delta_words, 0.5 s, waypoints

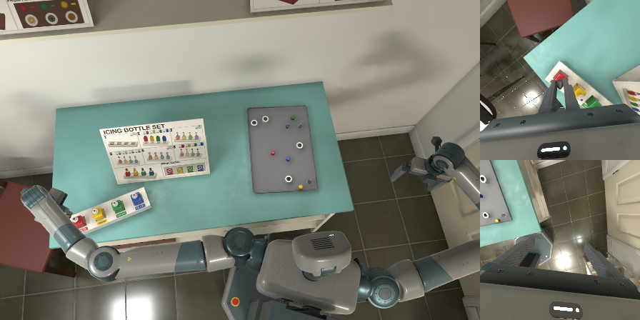R 671 1339 438, 0 100 0, 96 0 -27, 128. L -662 1510 345, 0 100 0, 33 0 94, 17. Base. Camera 1659, 2 93 36, 100 -2 0

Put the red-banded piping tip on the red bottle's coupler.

R right 0 tipaway 0 L right 15 down 24 near 4 close 17 B500500500
